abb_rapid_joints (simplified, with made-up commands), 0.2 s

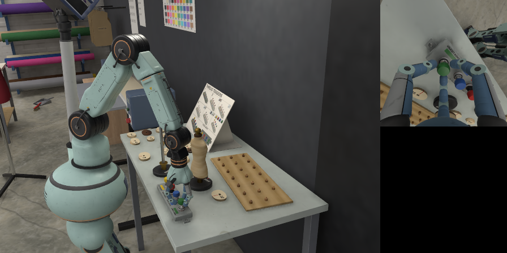R joints 48 30 124 7 24 -162, 263 -305 61, 0 0 -100, -31 95 0, 31, tips 0 -24 146, 20 12 146, -21 12 147. Torso joints 321. Base. Camera -75 -1384 782, 32 88 -35, 93 -35 -5
MoveAbsJ [48.5,30.1,123.7,6.5,23.8,-162.3], v10, fine, tool0;
g_MoveTo 31.0;
Set_thumb [0.0,-23.6,146.1];
Set_index [20.0,11.6,146.3];
Set_middle [-20.6,11.8,146.6];
Set_torso [321.5];
Set_base [0.0,0.0,0.0];

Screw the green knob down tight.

MoveAbsJ [48.5,30.1,123.7,6.5,23.8,-164.4], v10, fine, tool0;
g_MoveTo 31.4;
Set_thumb [0.0,-22.8,146.1];
Set_index [19.8,11.7,146.4];
Set_middle [-20.2,11.3,146.5];
Set_base [0.1,0.0,0.0];
